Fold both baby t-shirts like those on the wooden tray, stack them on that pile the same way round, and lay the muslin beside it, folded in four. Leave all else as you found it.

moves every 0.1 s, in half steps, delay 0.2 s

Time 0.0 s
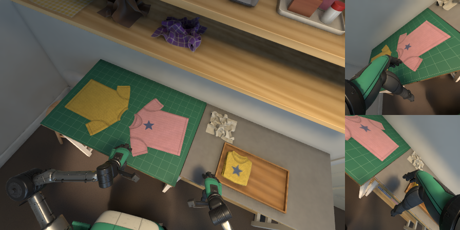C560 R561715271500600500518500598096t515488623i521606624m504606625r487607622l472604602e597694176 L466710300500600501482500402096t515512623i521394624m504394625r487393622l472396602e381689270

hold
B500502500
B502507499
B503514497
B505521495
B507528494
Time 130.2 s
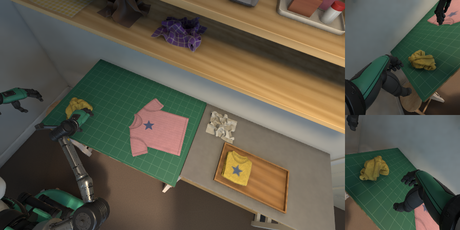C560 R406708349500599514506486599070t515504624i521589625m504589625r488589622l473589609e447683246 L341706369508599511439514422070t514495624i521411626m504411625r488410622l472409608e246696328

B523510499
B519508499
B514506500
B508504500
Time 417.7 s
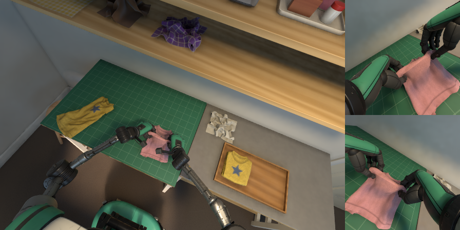C560 R520724330477595519522486597004t517542622i522561625m504561625r488554620l473557609e571669225 L494730341529596497446513417003t516458622i522440625m504440625r487444622l473443609e396717286

R501480498e500484500 L500478500
R500482500 L500482500
L498490499
hold
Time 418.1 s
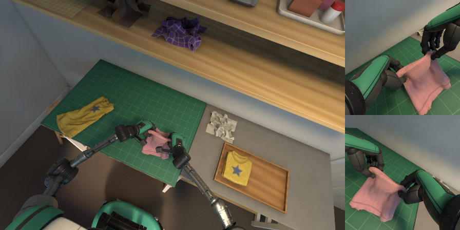C560 R520719330477595519522486597004t517542622i522561625m504561625r488554620l473557609e571667224 L494724341529596497447513417003t516458622i522440625m504440625r487444622l473443609e397715287

hold
L500500500
hold
hold
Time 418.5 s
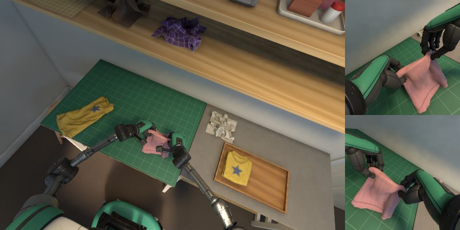C560 R520718330477595519522486597004t517542622i522561625m504561625r488554620l473557609e571666225 L494723341529596497447513417003t516458622i522440625m504440625r487444622l473443609e398715288

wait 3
R502490501 L500490500
R502482501501502498500 L501482503501500498500
R502476504 L501476503
R501474503 L501474503
R501470506 L501470506
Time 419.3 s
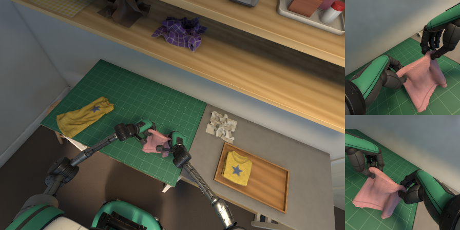C560 R520716330477595519522486596004t517542622i522561625m504561625r488554620l473557609e571665225 L494721342529596497447514417003t516458622i522440625m504440625r487444622l473443609e398715288

R503468507 L501468506501500498500
R503466507 L501464506
R502464504501500498500 L502462504503502499500
R502462504 L503462507
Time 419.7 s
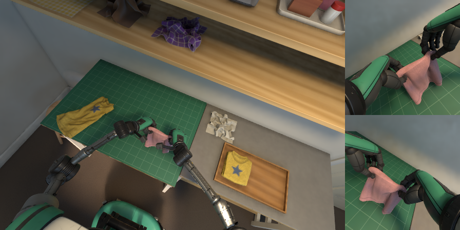C560 R520710332478596520522485596004t517542622i522561625m504561625r488554620l473557609e570663225 L494715343530595498447515417003t516458622i522440625m504440625r487444622l473443609e400712290

R503462507503500499500 L501464506
R503466507 L502464504501500498500
R504468505e497484501 L502466504
R502468504501502498500e496484502 L501468506
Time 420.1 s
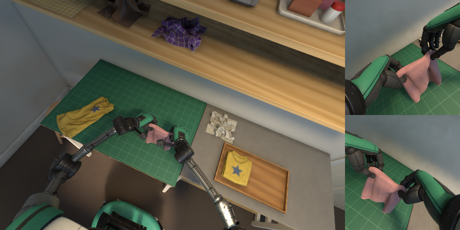C560 R521703333478595521522484596004t517542622i522561625m504561625r488554620l473557609e570661225 L495708344530595498446516417003t516458622i522440625m504440625r487444622l473443609e402709293

R502470504e496486502 L501470506503500499500e503482509
R501476503e497490501 L501474503
R501478503e497490501 L501480503
L500490500
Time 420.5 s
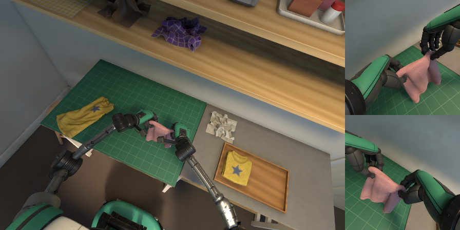C560 R521697334479595521523484596004t517542622i522561625m504561625r488554620l473557609e569658225 L496701345531595500446517417003t516458622i522440625m504440625r487444622l473443609e404706295

R502496501
hold
R500498500
hold
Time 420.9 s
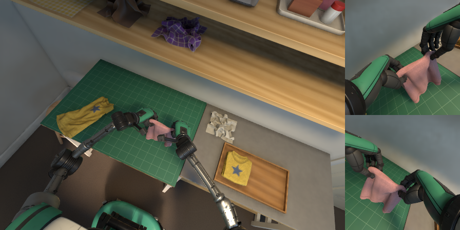C560 R521694334479595521523483596004t517542622i522561625m504561625r488554620l473557609e569657226 L496698346531595500446517418003t516458622i522440625m504440625r487444622l473443609e404704295

hold
hold
hold
hold
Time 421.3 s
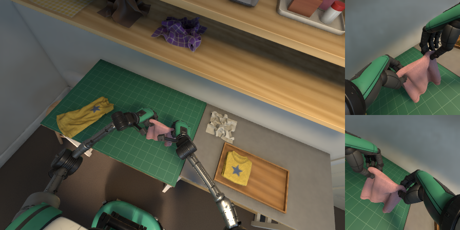C560 R521694334479595521523483596004t517542622i522561625m504561625r488554620l473557609e569657226 L496698346531595500446518418003t516458622i522440625m504440625r487444622l473443609e404704295

hold
hold
hold
hold
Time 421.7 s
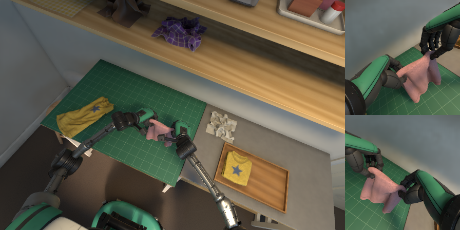C560 R521694334479595521523483596004t517542622i522561625m504561625r488554620l473557609e569657226 L496698346531595500446517418003t516458622i522440625m504440625r487444622l473443609e404704295

hold
hold
hold
B500498501
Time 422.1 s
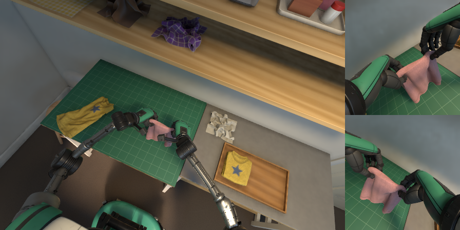C560 R521694334479595521523483596004t517542622i522561625m504561625r488554620l473557609e569657226 L496698346531595500446517418003t516458622i522440625m504440625r487444622l473443609e404704295

B500492501
R501500498502500501500 B500482500
B500472499
B501463499
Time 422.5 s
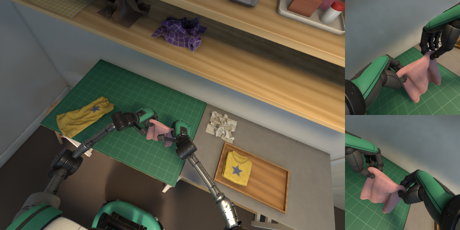C560 R522694334479596521523483596004t517542622i522561625m504561625r488554620l473557609e570657225 L496699345531595500446518417003t516458622i522440625m504440625r487444622l473443609e405704295

B501455499
B501448499
B500442499
B501439499
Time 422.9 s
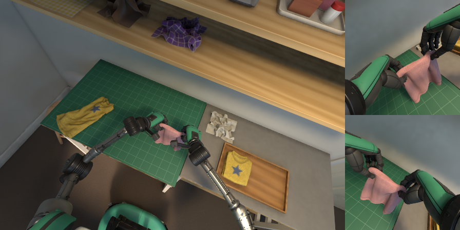C560 R536694328479595522523483596004t517542622i522561625m504561625r488554620l473557609e584657219 L511698340531595500446518418003t516458622i522440625m504440625r487444622l473443609e419704289

B501437499
B501437499
B500438499
B501442499
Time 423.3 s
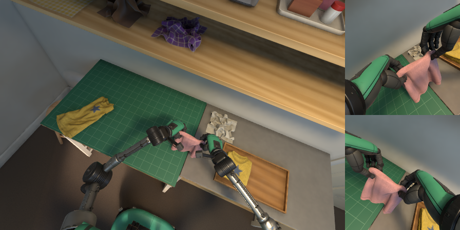C560 R560694319479595522523483596004t517542622i522561625m504561625r488554620l473557609e608657210 L535698330531595500446518418003t516458622i522440625m504440625r487444622l473443609e443704280

B501447499
R497498501 B501454499
B500462499
B500471499
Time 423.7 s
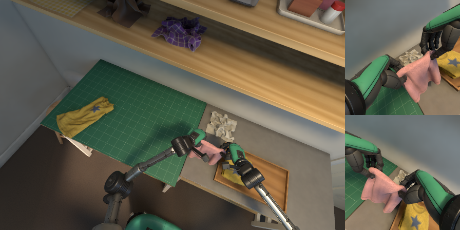C560 R584694309479595522523483596004t517542622i522561625m504561625r488554620l473557609e631657200 L558698321531595500446517418003t516458622i522440625m504440625r487444622l473443609e466704271

B500480499
B500490500
hold
hold
